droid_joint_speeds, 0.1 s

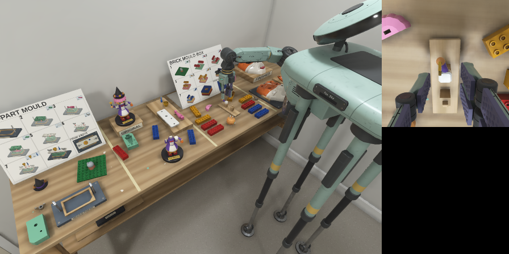R joints 35 102 -77 118 -70 98 68, 584 175 91, -5 -2 -100, 30 -96 1, 36. Torso joints 610. Base. Camera -371 783 840, 69 -27 -67, -37 -93 -1

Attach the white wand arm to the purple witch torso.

[0.02, -0.09, -0.17, 0.09, -0.16, -0.12, 0.02, 0.70, 0.001, 0.000, 0.000, 0.00]
